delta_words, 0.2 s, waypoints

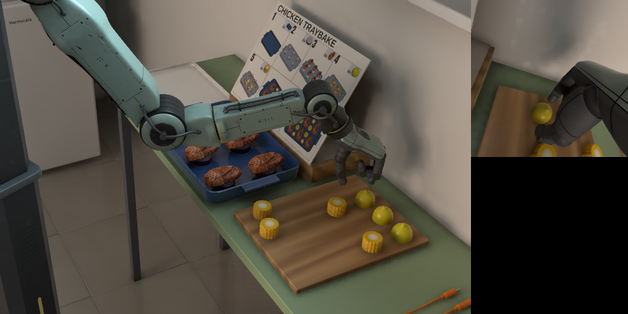R 317 968 1340, -1 100 1, 100 1 9, 31, tips 19 22 149, 19 91 150, 8 52 89, -13 49 80. Base. Camera 1900, 1 56 83, 100 -2 0

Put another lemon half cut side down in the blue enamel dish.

R right 18 down 2 near 5 cw 1 tipright 1 open 1t500500500i500499500m500500500r500500500 B500500500
